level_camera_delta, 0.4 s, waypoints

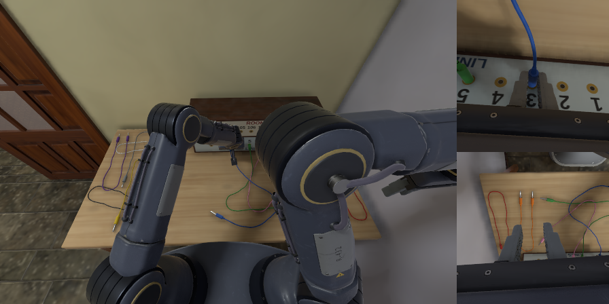R 389 390 191, -1 99 10, -99 0 -10, 29. L 11 702 575, -2 87 49, -100 -1 -3, 13. Base. Head 0 52. Camera 773, 0 79 61, 100 0 0

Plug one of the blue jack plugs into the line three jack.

R500500500500500500500 L499499515501500500487 B500500500 E500498
